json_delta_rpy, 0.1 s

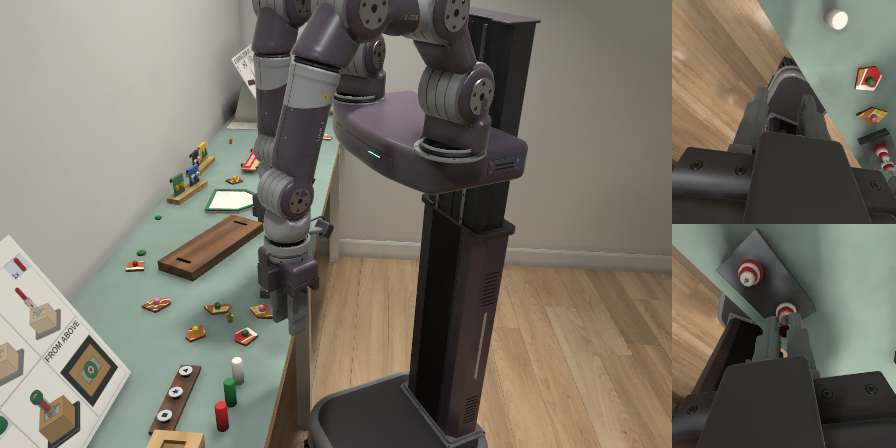R 325 -17 78, 0 0 -100, 54 -84 0, 11. L 412 284 123, 1 0 -100, 28 -96 0, 32. Base. Camera 656 983 678, -37 -81 -46, -91 42 1

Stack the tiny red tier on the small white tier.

{"right": {"position": {"x": 1.2, "y": -1.1, "z": 0.0}, "grip": 0.00}}
